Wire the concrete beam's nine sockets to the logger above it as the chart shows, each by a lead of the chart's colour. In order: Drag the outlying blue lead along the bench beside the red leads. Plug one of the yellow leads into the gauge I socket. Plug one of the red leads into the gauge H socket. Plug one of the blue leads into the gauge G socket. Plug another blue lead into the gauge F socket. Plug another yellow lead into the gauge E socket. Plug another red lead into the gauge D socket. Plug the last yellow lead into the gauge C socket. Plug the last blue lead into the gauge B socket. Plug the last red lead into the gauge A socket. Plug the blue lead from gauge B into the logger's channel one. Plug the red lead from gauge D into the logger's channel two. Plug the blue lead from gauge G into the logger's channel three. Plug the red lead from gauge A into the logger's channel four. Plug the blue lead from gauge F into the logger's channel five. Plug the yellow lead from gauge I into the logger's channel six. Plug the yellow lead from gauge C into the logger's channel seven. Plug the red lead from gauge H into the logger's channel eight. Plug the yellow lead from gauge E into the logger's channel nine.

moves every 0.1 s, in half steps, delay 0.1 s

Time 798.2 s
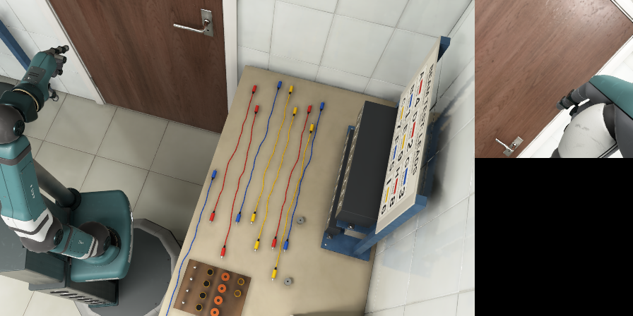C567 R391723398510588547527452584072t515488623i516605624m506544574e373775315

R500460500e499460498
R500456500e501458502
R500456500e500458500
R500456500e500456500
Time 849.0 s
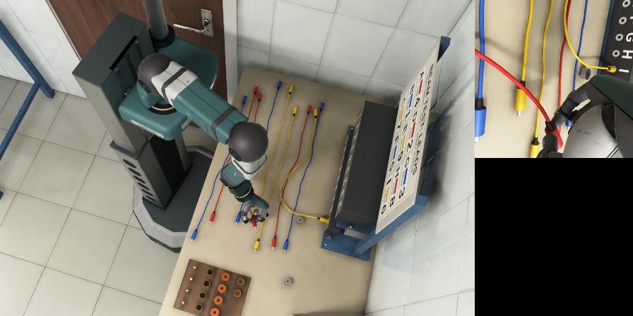C567 R510886348488572431591535521002t518534606i519558608m507545562e502749365

R561496541496454522500t501509495i502489493
R562496540496454522500t501511494i502488492
R564496538494456521500t501513493i502486491
R569496535495456519500t502514492i502485490
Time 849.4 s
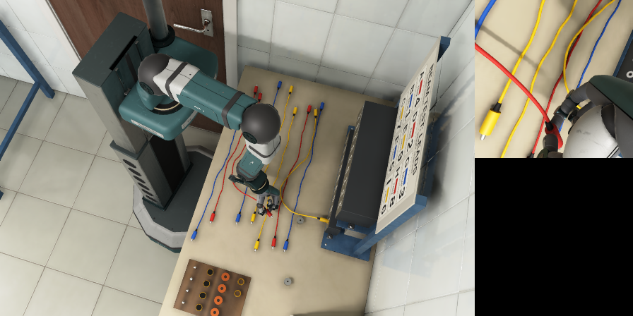C567 R523885357501568427572551548002t518534606i520558608m507545562e510745376

R576496533495456519500t502515492
R583498529495456519500
R591504523495456519500
R595510515495460517500
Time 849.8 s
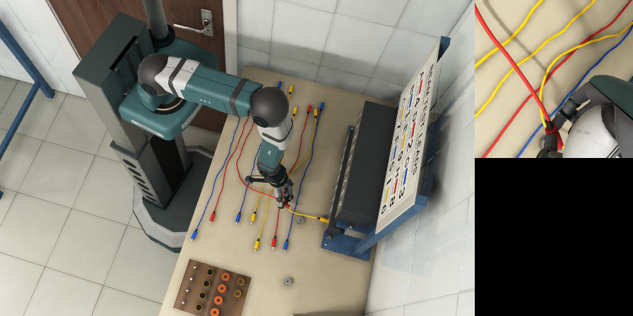C567 R539884363516566426545562565002t518534606i518558608m507545562e515742385

R592518504496470514500
R582524495497480510500
R569524492499490504500
R554520492
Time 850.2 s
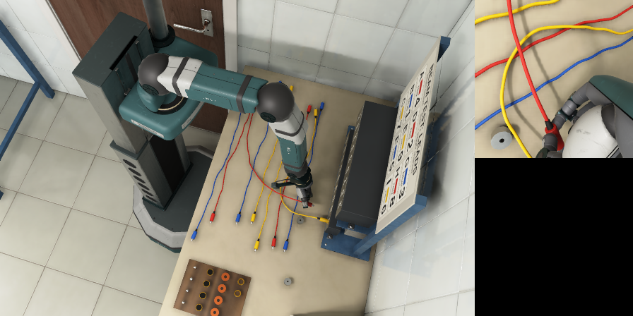C567 R559888364526566429522567571002t519534606i518558608m507545562e518748390

R537516493
R524510496t500514492
R511506499t500510495i503489493
Rt499506497i501493495m500501499
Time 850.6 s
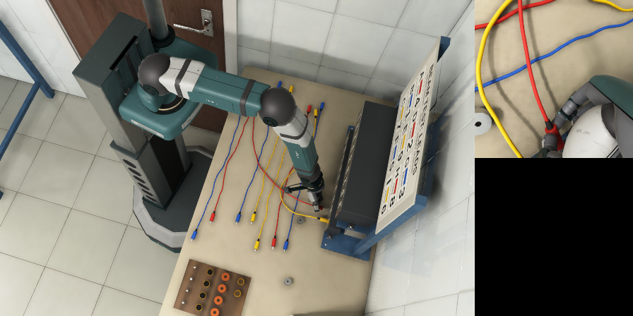C567 R567892362526566430521567571002t519534606i518558608m507545562e520755391

hold
R500498500t500505498
R500498500500498500500m500499501
hold
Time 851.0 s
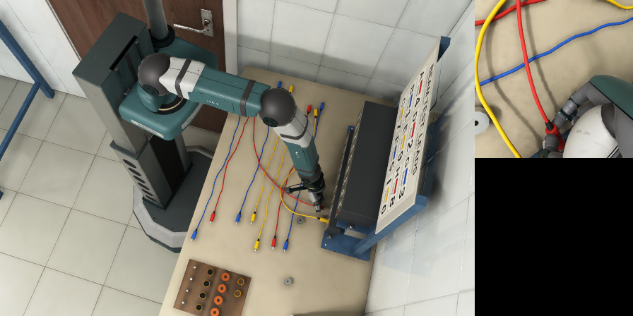C567 R568892362526566430521567571003t518534606i518558607m507546562e520755391

R500500500500500500500
R502500499
R505498495501502502500
R510496492
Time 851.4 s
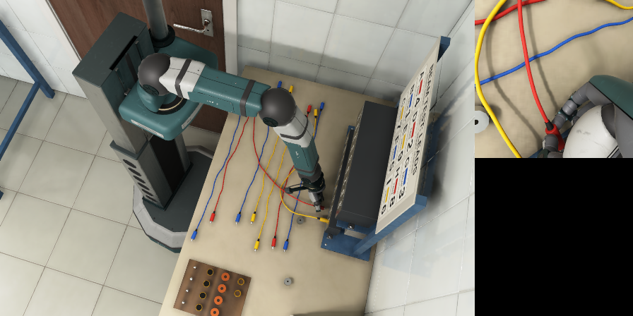C567 R568892362527566430521567571002t518534606i518558607m507545563e520755391

R512496493501502502500
R509498496
R509500496
R509500498
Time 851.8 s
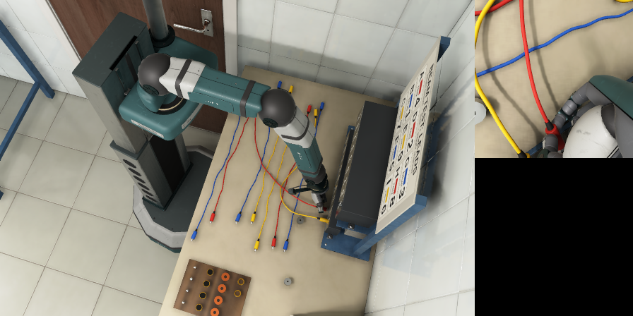C567 R570891361525567430520567571002t518534606i518558607m507545563e520756391

R509500496
R511498497
R512498495t500507497i502491495
R512498495t500509496i502490494
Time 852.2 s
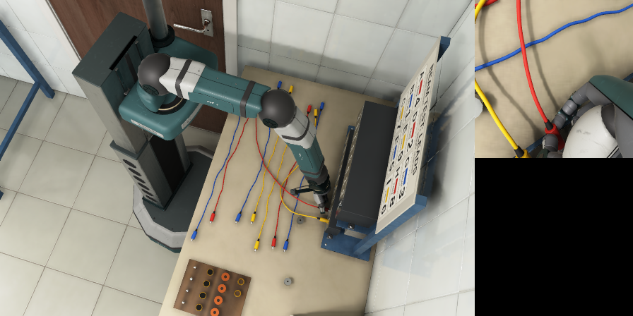C567 R572891360524567430520567572002t518534606i518558607m507545563e520757391

Rt500511495i502488493
Rt500512495i502487492
Rt500514494i503485491
Rt500515493i502485490
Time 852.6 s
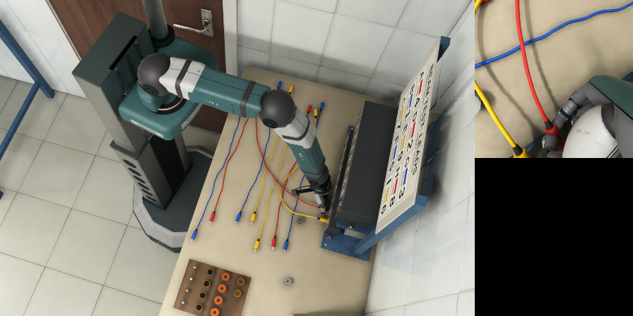C567 R572891360525567430520567572002t519534606i519558607m507545563e520757391

R504502499i498487491
Ri501486490
hold
R511498497
